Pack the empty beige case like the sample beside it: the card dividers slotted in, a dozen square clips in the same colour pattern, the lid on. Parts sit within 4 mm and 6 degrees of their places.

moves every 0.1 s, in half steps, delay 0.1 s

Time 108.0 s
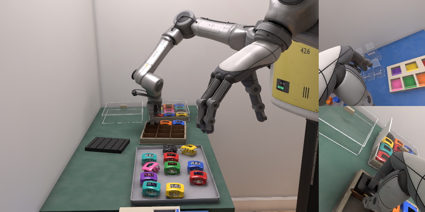C517 R488629614499600494508506600009t516533634i517569635m507547575r489545567e531516631 L534549392500600500594500535104t509510633i525388635m507387635r489387631e625540359

R504460513t500503499i500497499m500500504
R505460507t501508498i501493498m499500500r500500498
R503472484t500501500i500499500m500500501r500500501
R501484453t500501500i500499500r500499500
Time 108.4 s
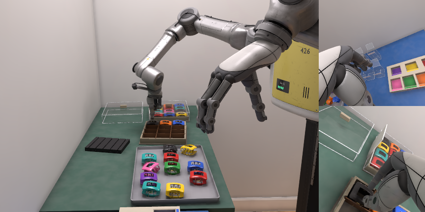C517 R488622616499600494508506600004t516536633i517565635m507547579r489544571e536513635 L534549392500600500594500535104t509510633i525388635m507387635r489387631e625540359

R502494415502502500500t500503499i501496499m500500499r500500499e452500456
R502498384t500498501i500502501m500500501r500500501e432506434
R503498370502500498500r500500501e426514422
R506498367i499504501e428514412
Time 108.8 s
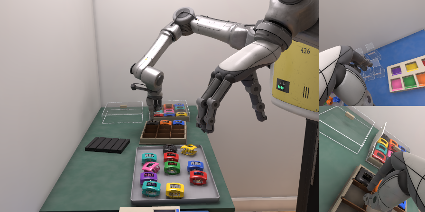C517 R488620599498600495508505600000t517539633i518563634m507547579r489543570e527513627 L534549392500600500593500535104t509510633i525388635m507387635r489387631e625540359

R506498367
R504498364500500500500
R504498364
R504500364500502500500
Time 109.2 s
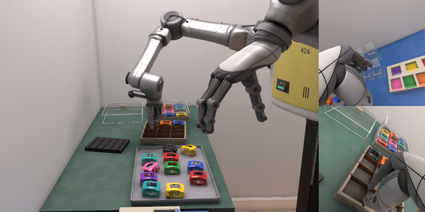C517 R489620570499600497508504600006t516535634i517566635m507547581r489543572e513516607 L534549392500600500594500535104t509510633i525388635m507387635r489387631e625540359

R504500366
R504498366500500498500e465522379
R504498366
R504498366500500500500
